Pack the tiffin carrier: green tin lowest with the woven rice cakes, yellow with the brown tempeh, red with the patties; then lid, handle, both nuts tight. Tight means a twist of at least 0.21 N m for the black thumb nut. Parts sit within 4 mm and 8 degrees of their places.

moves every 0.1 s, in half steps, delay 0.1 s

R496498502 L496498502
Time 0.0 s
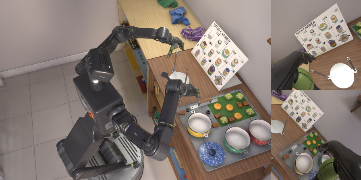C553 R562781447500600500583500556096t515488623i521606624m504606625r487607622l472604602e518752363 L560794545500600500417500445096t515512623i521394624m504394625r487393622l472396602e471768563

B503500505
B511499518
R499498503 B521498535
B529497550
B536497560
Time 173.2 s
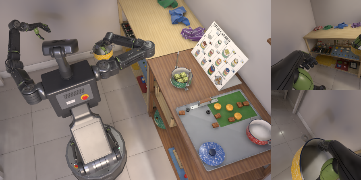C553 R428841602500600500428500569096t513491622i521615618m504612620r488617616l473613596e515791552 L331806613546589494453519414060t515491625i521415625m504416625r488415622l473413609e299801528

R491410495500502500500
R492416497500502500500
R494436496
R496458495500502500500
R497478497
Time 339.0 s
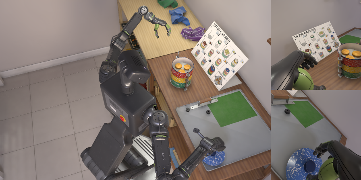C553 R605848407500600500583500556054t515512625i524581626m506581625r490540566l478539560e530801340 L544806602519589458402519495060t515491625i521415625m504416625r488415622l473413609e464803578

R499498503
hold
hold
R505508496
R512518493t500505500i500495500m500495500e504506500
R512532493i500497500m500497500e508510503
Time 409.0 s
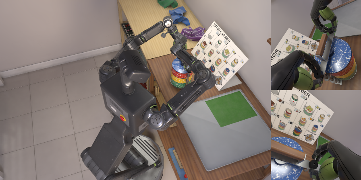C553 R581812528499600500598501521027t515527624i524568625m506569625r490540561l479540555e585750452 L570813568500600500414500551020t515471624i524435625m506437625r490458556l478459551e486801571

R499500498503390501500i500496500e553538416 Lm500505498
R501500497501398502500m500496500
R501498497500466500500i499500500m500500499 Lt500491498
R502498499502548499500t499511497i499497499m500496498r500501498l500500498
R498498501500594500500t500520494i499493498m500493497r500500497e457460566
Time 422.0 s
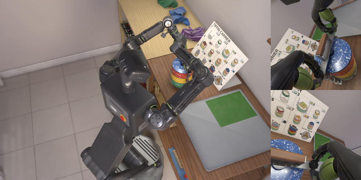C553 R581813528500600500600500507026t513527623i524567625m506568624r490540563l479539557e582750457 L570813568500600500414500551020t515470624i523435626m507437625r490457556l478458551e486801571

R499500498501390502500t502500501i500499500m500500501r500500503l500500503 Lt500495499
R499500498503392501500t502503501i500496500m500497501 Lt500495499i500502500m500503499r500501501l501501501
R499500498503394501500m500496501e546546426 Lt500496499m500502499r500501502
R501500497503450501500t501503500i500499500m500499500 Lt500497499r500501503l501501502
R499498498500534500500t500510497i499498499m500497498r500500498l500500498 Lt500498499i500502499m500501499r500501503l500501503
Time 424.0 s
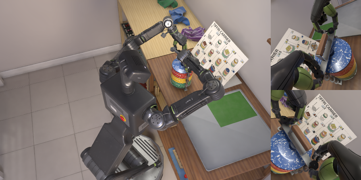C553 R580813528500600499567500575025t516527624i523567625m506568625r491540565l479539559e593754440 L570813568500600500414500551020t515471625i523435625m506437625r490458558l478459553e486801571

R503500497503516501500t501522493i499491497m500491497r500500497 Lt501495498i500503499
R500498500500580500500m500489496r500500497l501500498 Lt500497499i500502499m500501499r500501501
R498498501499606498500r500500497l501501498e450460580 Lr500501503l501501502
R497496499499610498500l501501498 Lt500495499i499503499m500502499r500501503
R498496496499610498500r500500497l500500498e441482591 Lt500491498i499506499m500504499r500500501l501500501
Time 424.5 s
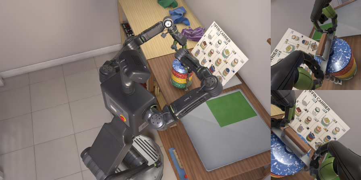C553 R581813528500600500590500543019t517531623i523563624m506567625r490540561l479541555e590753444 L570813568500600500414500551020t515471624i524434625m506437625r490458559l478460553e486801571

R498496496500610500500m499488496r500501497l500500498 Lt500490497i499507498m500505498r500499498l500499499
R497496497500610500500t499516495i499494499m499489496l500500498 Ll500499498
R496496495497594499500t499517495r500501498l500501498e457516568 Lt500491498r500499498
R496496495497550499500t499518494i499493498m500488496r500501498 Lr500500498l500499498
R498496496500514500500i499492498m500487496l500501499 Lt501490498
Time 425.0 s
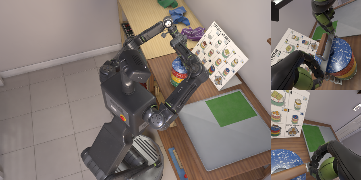C553 R581813528500600500588500453019t517531624i523564625m506567625r490541557l478541552e577752465 L570813568500600500414500551019t515470624i524435625m506437624r490457557l478459552e486801571

R500496496r500501499
Rt499517494i499493498m500488495r499501499 Lt501492498
R498496496500500500500t499510497i499496499m500493497r500501500 Lt501493498i499506499r499499500
R498498496500504500500t500502500i500499500m500499500r500499500 Li499505499m500504499
R498498496500494500500t500499500i500502500m500502500
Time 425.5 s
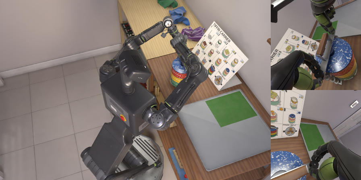C553 R581813528500600500587500451020t517530624i523563625m506567625r490543556l478542551e576753466 L570813568500600500414500551019t515470624i524435625m506437625r490457556l478458551e486801571

R498498496500456500500t500498500i500504500m500503500 Lt501494499
R501500497500424500500 Li499504499
R501498497503412501500i500501500e537488439 Lt501495499r500501501l501501501
R501498497503410501500t500499500m500499500 Lm500503499
R500498496500410500500m500499500 Lt501496499
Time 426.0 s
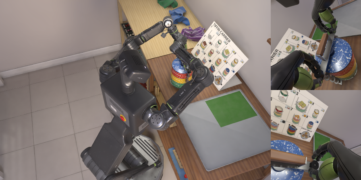C553 R581813528500600500600500503026t517528624i524567625m506570625r490541556l478542551e582751458 L570813568500600500414500551020t515470624i524434625m506437625r490457557l478459551e486801571

R501500497500412500500e546514430 Li499503499r500500501l500500501
R499500498501410502500t498501499 Lt501497499r500500502l500500502
R499500498501410502500t497501500i500502501r500499510l501497508 Li499504499
R501500497503410501500t498507499i500498500m500496499r500499509e541540434 Lt501495499i499505499
R502498499503440501500t499515496i499494498m500493497r500500505l501499504 Lt501493498i499506499m500504498r500500499l501500500
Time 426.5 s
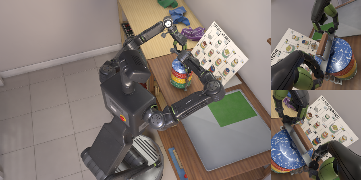C553 R580813528500600499565500576028t517526624i524567625m506569625r490540561l479540555e594755439 L570813568500600500414500551020t515471624i524434625m506437625r490458559l478459553e486801571

R502498499501514502500t500524493i499490497m500490496r500500497l500501498 Lt501491498m500505498r500500498l501500499
R498498501501578502500t501520493m500490496r500500497l501500497 Ll500499498
R498496501499606498500i499493498r500500497l500500498e451458578 Lt501491498m500503499r500499498
R498494501499612498500m500489496r500500497l500501498 Lt501493498i499504499
R499494498499612498500i499493498l500500498 Lt500494499
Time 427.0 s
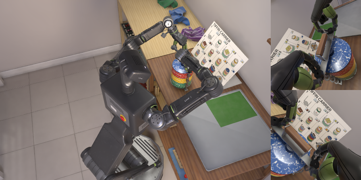C553 R581813528499600500589501545019t516531623i524564624m506567624r490540561l479540555e591753443 L570813568500600500414500551019t515471624i524435626m506438625r490457557l478458552e486801571

R498494496499610498500t501512497i499495499m500492498r500500499e442494588 Lt500495499i499504499m500503499
R497494497499610498500t500503499i500499499m500498499r500500501l500499501 Lm500502499r500501501l501501501
R497494497499584498500t500498500i500501500m500501500 Lt500495499i500503499
R498494496500502500500i500502500m500502500r500500502 Lt500496499
R500496496500426500500t500499500r500500501e531486450 Li499504499r500500501l500500501
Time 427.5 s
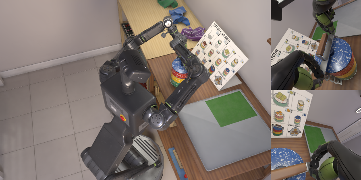C553 R581813528500600500592500462023t517529624i524565624m506569625r490540560l478539555e578752464 L570813568500600500414500551020t515471624i524434626m506437625r490458557l478459552e486801571

R500498496500394500500 Lt500496499i499506499
R500500496501390502500i500499500m500498500 Lt500494499m500504499
R499502498501388502500i500499500e556518413 Lr500500499l501500499
R499502498501388502500t498498500i500498501m500495500r500500505l500500505 Lt501494499i499504499
R501500497501392502500t498500500i499502501m499500500 Lt501496499i499503499m500502499
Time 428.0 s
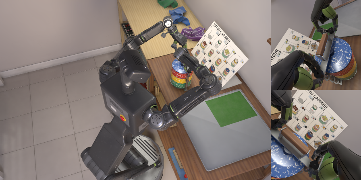C553 R580813528500600499584500555024t517527624i524565625m506568625r491540561l478539555e589752446 L570813568500600500414500551020t515471624i524435626m506437625r490458558l478459552e486801571

R501498497503414501500t499507499i499499500m500498499r499500503l500500503e537540439 Lt501497499r500500501l500500501
R499498498502488499500t500517496i499494498m500494498r499501498l501501498 Lt501498499i500502499m500501499r500501502l500501502
R499498498502564499500t501524493i499490497m500490497r500500497 Lm500501500r500501503l500501503
R497498503502600499500m500491497r500500497e455460574 Lt501494499i500504499m500502500
R499496503499610498500i499491497m499489496r500500497l500500498 Lt501490498i499506499m500504499r500499500l500499500
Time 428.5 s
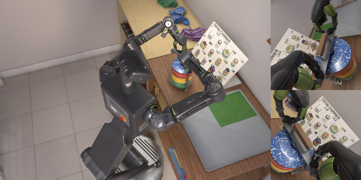C553 R581813528499600500576500565019t516531624i524563625m506566625r490540563l479540557e594756438 L570813568500600500414500551021t515472624i524434625m506437625r490459560l478460554e486801571

R498496501499612498500t502519494i499492498m499490496l500500498 Lt501489497i499507498m500505498r500499498l501499498
R497496499499610498500t502514496i499495499m500493498e443494590 Lt500491498
R497496497497610499500t501505499i499498500m500497499r500500501l500500501 Lt500493499i499505499m500503499r500499497l500499498
R497494497497596499500t500499500i500501500m501501500 Lt500494499i499504499
R497496497500520500500t500496500i500503500m500503500e489502515
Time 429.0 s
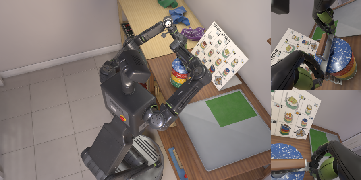C553 R581813528500600500595500469020t516531624i524564625m506567625r490540561l478540556e580751461 L570813568500600500414500551019t515470624i524435625m506437625r490457557l478459552e486801571

R498498496500436500500i500502499 Lt500496499i499504499m500502499
R500498496501396502500 Lt500498499i499503499r500501501l501501501
R501500497501390502500t500498500m500500499e553500416 Lm500501499r500501503l501501502
R499500498503390501500 Lt501498500r500501503l501501503
R499500498503390501500t500503500i500498501m500495500r500500504l501499503 Lt501495499i499505499m500502499
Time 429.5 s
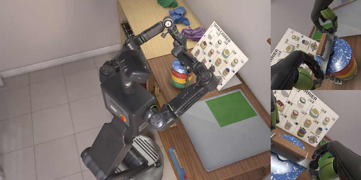C553 R581813528500600500591500542026t515526624i524566624m506569625r490540562l478540556e589752447 L570813568500600500414500551021t515471624i524434625m506437625r490458559l479459554e486801571

R499500498501392502500m500496501e552540419 Lt501491498i499507499m500505499r499500500l500500499
R499500498500404500500t499499501i500498501m500496501 Lt501491497i499507498r499499498
R502498499502474499500t499505499i500500499m500500499 Lt501492498
R500498500503554501500t500513496i499496498m500496497r500500498l500500498e477478534 Lt501494499i500504499m500502499r500499497l500499498
R496498502500598500500t501520494i499494498m499494497r500500497 Lt501494499r500500499
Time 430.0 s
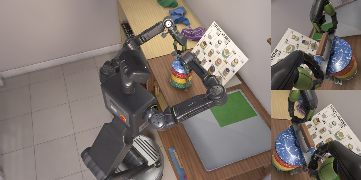C553 R581813528500600500566500575022t514528624i524564624m506565624r490540565l479539559e594756437 L570813568500600500414500551019t515471624i524436625m506438625r490457558l478459553e486801571

R496496502499610498500t503520494i499493498m499493497l501500497
R498494501499610498500t504520494i499492498r500500497e444476592 Lt501495499i499503499l501501501
R498494501499610498500t504516495i499493498 Lt501496499i499503499m500502499r500501501
R498494501499612498500t502507498i499497499m500497499r500500499l500501500 Lt500497499r500501502l501501502
R497494499499606498500t500499500i500501500m500501500r500500502l499500501e449514579
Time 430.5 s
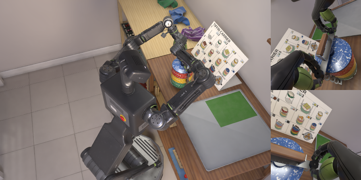C553 R581813528500600500600500494020t513530624i524564625m506565624r490540561l479539556e583751455 L570813568500600500414500551020t515471624i524435625m506437625r490458558l479459553e486801571

R497494499500538500500t500497500i500502500m500502500 Lt501495499i499504499
R497496499500452500500m500502500r500500501 Lt501492498i499505499m500503499
R500496496501404502500e543488434 Lt501491498i499507499m500504499r500499498l500499499
R501498497501392502500 Li499507498m500505498l500499498
R499500498503390501500t500499500r500500501l501500501 Lr500499498
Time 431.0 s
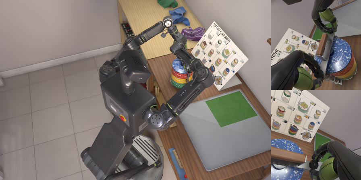C553 R581813528500600500600500509025t513527624i524566625m505568625r490540563l478539557e582751457 L570813568500600500414500551019t515470624i524435626m506437625r490458558l478459553e486801571

R499502498503390501500t502499501i500499501m501498501r500500503l501500503e554526414 Lt501493499i499504499m500503499r500499498
R499500498501392502500i500497501m501497501 Lt501494499
R499498498501398502500i500499500m501499500
R501500497502458499500t501511498i500496499m500496499r500501499l500500499 Lt501496499i500504499m500502499r500500501
R501500497502540499500t500503500i500498500m500499500r500501500l500500499e484480524 Lt501497499i500503499r500501502l500500501
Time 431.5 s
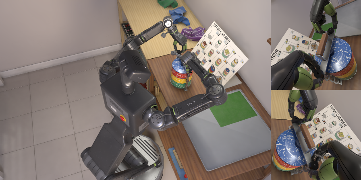C553 R581813528500600500553500585024t516526625i524564625m507565625r490540566l479539560e596759434 L570813568500600500414500551020t515471624i523435626m506438625r490457557l478459552e486801571

R496498502500592500500t500511497i499495499m500496499r500500499l500500499 Lt501497499m500501499r500501503l501501502
R499496503500610500500t502517495i499492498m499492497r500500497l500500497 Lr500501503l501501503
R499498498500612500500l501500497e443474590 Lt501495499i499504499
R499496498499612498500t503514496m499491497r500500497 Lt501492498i499506498m500504499r500500499l500499500
R498496496497614499500t502511497m500492497r500500497l501501498 Lt501490497i499507498m500505498r500499498l500499498
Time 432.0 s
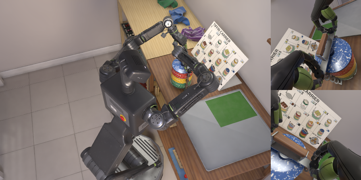C553 R581813528500600501600500508019t515530624i524562625m506565625r490540562l479539556e584751454 L570813568500600500414500551020t515471624i524435625m506437624r490458560l479460554e486801571

R497496497497612499500t501510498i499495499m500493498l500500498e449514583 Lt501489497r500499497
R497496497499582498500t501508498i499496499m500494498r500500497l500500498 Ll500499498
R495496498500538500500t501507498m500495498r500500497l500500498 Lr500500498
Rt502505499i499497499m500495498l500501498
Rt502503499i500498499m500496498r499501499 Ll500500499
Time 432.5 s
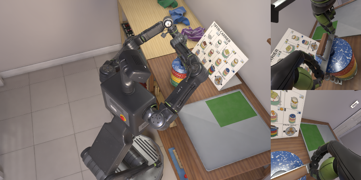C553 R581813528500600500587500451020t515529624i524562625m506565626r491540558l479540553e577753466 L570813568500600500414500551019t515470624i524435625m507438624r490457557l478458552e486801571

Rt501502500m500497499l500501500
Rt500501500i500499500m500499500r500501500l500500501
R499498498500502500500t499500500i499500500m500500501r501499500
R499498498500480500500t500498500i500502500m500502500l500499500
R499500498500442500500t500496500i500504500m500504500
R500498496502418499500m500504499e533486445
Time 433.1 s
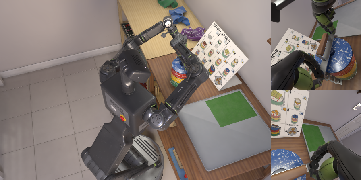C553 R581813528500600500592500462023t515527624i524564625m506567626r491540558l478540553e577753465 L570813569500600500414500551019t515470624i524435625m507437624r490458556l478458551e486801571

R500498496502414499500i500504500m500502500r500500502l501500501
R500498496501414502500i500503500r499500503l500500503
R499500498501412502500m500499500r499499504l500500503e544508431
R499500498501412502500 Lt503490498r499499499
R498498496500412500500t500502500i500499500m500498499r500501505l501499504
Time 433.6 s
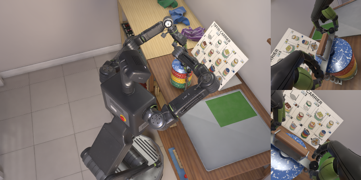C553 R581813528500600500591500542030t515524624i524569625m506570626r490539561l478540556e587752449 L570813568500600500414500551019t515470624i524435625m507437624r490458556l478458551e486801571

R501500497503412501500t500503500i500495500m500494500r500501504e541534434
R501500497503412501500t500501500
R501498497501438502500i500495500m500495500 Lt502491498m499504499
R501498497501474502500t500502500i500499500m500499500 Lt502492498
Rt500511498i499497499m500496498r500500499l500501499 Li499505499
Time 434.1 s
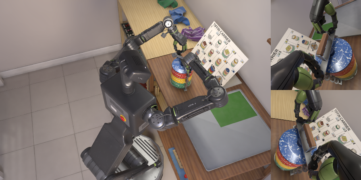C553 R581813528500600500544500590024t516524625i524564625m506563626r490540566l479539559e597759433 L570813568500600500414500551019t515471624i524435625m506438624r489457556l478458551e486801571

R497498499500502500500t501522494i499492497m499492496r500500497l500501498 Lt502492498m500503499
Rt502531488i498487495m499487494l501500497 Lt502493498
Rt503531488m499487494r500500497l501500497 Lt502494499i499505499m500502499r500500501l501500501
Rt503531488i498487496m500486494r500500497 Lt502495499i499504499
R500496500500516500500r500500497l500500498 Lr500501502l501501501
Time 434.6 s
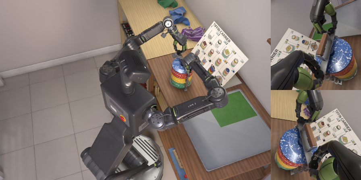C553 R580813528500600500543500590018t516528624i523561624m506562624r490540562l479539556e597760432 L570813568500600500414500551020t515471624i523435625m506438624r489457556l478458551e486801571

R500496500500538500500r500500497l500500498 Ll501501501
R500496500500550500500l500500498
R500496500500554500500t503529489i498488496r500501497l500501498e475472539 Lr500500501l500500501
R498496501499556498500
R498496501499556498500t503527490i498490496m498487494l500501498
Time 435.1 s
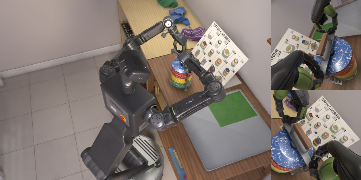C553 R581813528500600500576500565018t515528624i524561625m507562625r490540558l479540553e593754440 L570813568500600500414500551020t515471624i523435625m506438624r490458558l478459553e486801571

R498496501499556498500t503526491m498488495r499501499
R498496501502556499500t503525491m499488495l500501499
R500496500502556499500r500501499
R499494498499556498500t504526491r500502499e468488546
R497494499497556499500
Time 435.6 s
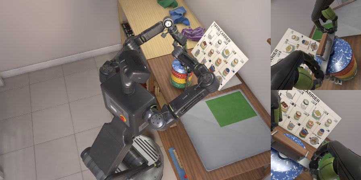C553 R581814528500600501597500524019t514528624i523561625m506562625r490541556l478541551e587752449 L570813568500600500414500551020t515471624i523435625m506438624r490458559l478459553e486801571

R498494501500556500500
R498494501500556500500
R497494499500556500500
R496494500499556498500e471506543
R496494500499556498500t505525491m499486494
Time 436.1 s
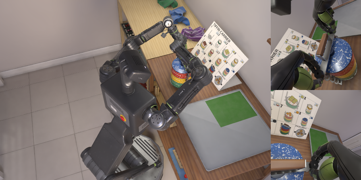C553 R581814528499600500596501474019t515529624i523561625m506563625r490543556l478541551e580752461 L570813568500600500414500551020t515471624i523435625m506438624r490458559l478459553e486801571

R496494500500542500500
hold
hold
R498498496t504526490i498488496m500485493
hold
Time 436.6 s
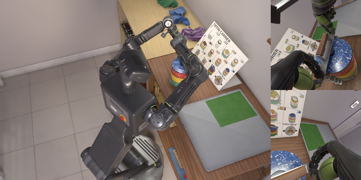C553 R581814528500600500588500452019t516529624i523562625m506563625r490543556l478541551e577753466 L570813569500600500414500551020t515471624i523435625m506438624r490458559l478459553e486801571

hold
hold
hold
R499498498
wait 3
R499496498t502518495i499492498m499490496
R498494501502496499500t500504499i500498499m500498499 Lt501494499i500504499
R498494501502466499500t500498500i500501500m500501500
R500496500502432499500t500497500i500503500m500503500
R499496498501416502500t500495500i500505500m500504500
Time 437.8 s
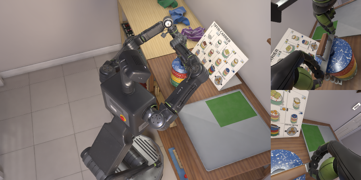C553 R581814528500600500592500461021t516528624i524563625m507564625r490543556l478541551e578753464 L570813569500600500414500551020t515471624i524435625m506438624r490458559l478459553e486801571

R499498498501412502500i500504500e539492438
R501498497500412500500 Lt501495499m500501500
R500498496500412500500m500502500r500499502l500499501
R498500496501412502500t500501500i500501500m500501500r500497503l501497503 Li499503499
R498500496501412502500t499506500i500496500m499494500r500498510l501498508e544530429 Lt501496499r500501501l501501501
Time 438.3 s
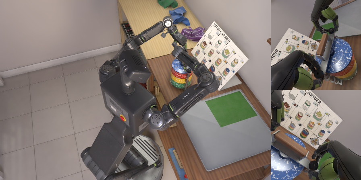C553 R581813528500600499588500547030t516523624i524568625m507569626r490542557l478541552e591754444 L570813569500600500414500551020t515471625i524435625m506437625r490458559l478459553e486801571

R501500497503412501500t499505500m499494500 Li500502499
R501500497503418501500t499505500i500496500m500494500r500500506 Li500503499
R501498497501450502500t499499500i500496500m500496500 Lt501494498i500504499
R499498498501486502500t500507499i500498500m500497499e503504492 Lt502492498i499505499m500502499r500499499
Rt501519494i499493498m499492496r500500497l500500498 Lt502491498r500499498l500499499
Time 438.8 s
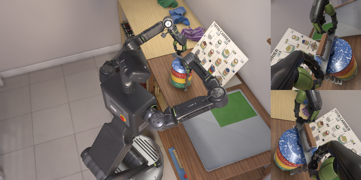C553 R581813528500600500543500590023t516526625i524563625m506563626r490540566l479539559e598761433 L570813568500600500414500551020t514472624i524435625m506438625r490459560l479460554e486801571

Rt502529490i498490496m499489494 Lt502489498i499505499m500503499l500499498
R499498498t502524492i498492497m500490495r500500497l501500497 Li499506499r500499498
Rt502525491i498491497m500488495r500500497 Lr500499498l500499498
R502498499500504500500t502530489i498489496m500486494r500500497l501501498 Lt502492498i500504499m500502499
R502496499500522500500r500500497l500500498 Lt502494499i500503499
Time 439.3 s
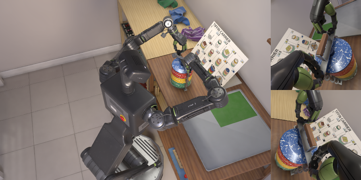C553 R580813528500600500544500590019t516528624i523562625m506562625r490540562l479539556e597760433 L570813568500600500414500551019t514471624i523435626m506438625r490457557l478459551e486801571

R502496499499544498500r500500497l500500498 Lt502496499i500502499m501501500r500501501l501501501
R499496498499554498500t502529488l500500498 Lt501497499m501500500r500501503l501501502
R497496499499556498500t502529489i499489496r500501497l500501498 Ll501501503
R499496498500556500500e473474544 Lr500501503l500501503
R499496498500554500500t503527489m499486493l500501498 Lt501493498i499504499m500502499
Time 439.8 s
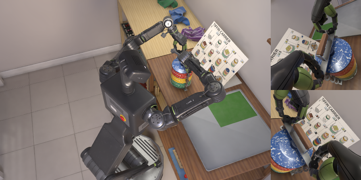C553 R581813528500600500573500568018t515529624i523561625m507563625r490540559l479540553e594756439 L570813568500600500414500551021t515472624i524435625m507437625r490458559l479459553e486801571

R499496498499554498500t503526490i498490497r499501499 Lt501490498i499505499m500503499r500500499l500500499
R497496499499554498500t503525491i498491497m499487494l500501499 Lt502490498r500499498
R497494499499556498500r500501499 Lt502489498i499506499m499504499r500499497l501499498
R499494498500556500500r500502499e470492546 Lt502490498l501499498
R499496498500554500500 Lt502491498i499504499m500503499r500499498l500499498
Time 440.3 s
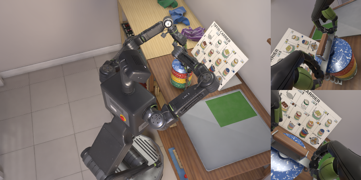C553 R581814528500600500597500524019t514529624i523561625m506564625r490542557l478541551e587752451 L570813569500600500414500551019t515471624i524435625m506438625r490458558l478460553e486801571

R497494497500554500500 Lt501494498m500501499
R497494497500554500500t506525491m499485493 Lt501495499i500503499r499500500l500500501
R498494496499554498500 Lt501497499i500502499m500501500r500501502
R499494498499554498500 Lt501496499i500503499r500501503l501501503
R499494498498550501500t509525491e476510534 Lt501494499i499504499
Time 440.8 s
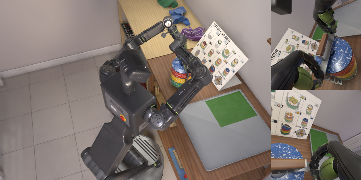C553 R581814528500600501597500474018t512529624i524561625m506564626r490543556l478541551e580752462 L570813568500600500414500551020t515471624i524435625m506437625r490458557l478459552e486801571

R498494496500532500500 Lt502493499m500502499l500500501
R498494496500512500500 Li499505499m500503499r500500499l500499499
Rt512524491 Lr500499498l500499498
Li500504499m500502499
Rt510518494i498493497m500488495 Lt501496499i500502499m500501499l501500500
